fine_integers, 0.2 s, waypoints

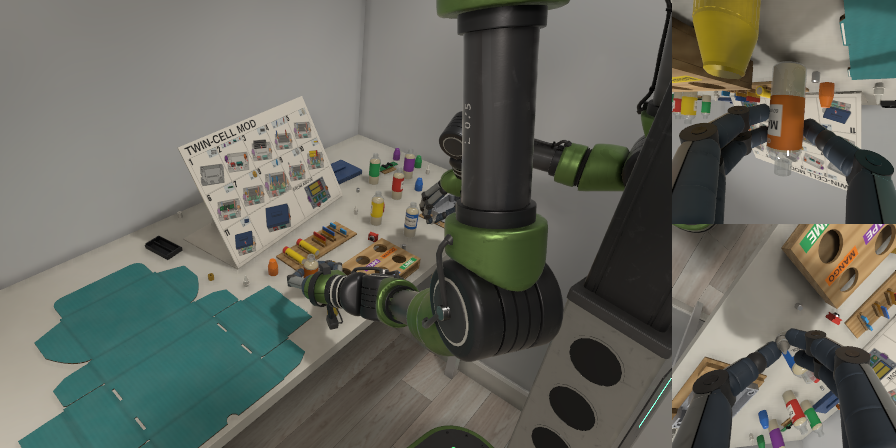R 379 -155 920, 36 18 -91, 47 81 35, 7, tips 0 -11 145, 12 10 147, -12 16 147. L 410 175 887, 85 -31 -42, 35 94 2, 26, tips 0 24 145, 12 -20 146, -12 -19 146. Base. Camera -231 617 1545, 65 -51 -57, -60 -80 3
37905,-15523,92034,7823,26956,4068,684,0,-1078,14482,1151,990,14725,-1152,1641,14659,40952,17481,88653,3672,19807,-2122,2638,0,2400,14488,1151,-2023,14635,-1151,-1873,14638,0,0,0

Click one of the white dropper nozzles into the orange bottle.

37827,-15511,95215,13215,22867,6031,0,0,-367,14217,1151,-105,14254,-1151,1590,14657,42007,14311,92131,3708,19762,-2259,1028,0,713,13940,1151,-813,14268,-1152,-789,14301,1,1,0
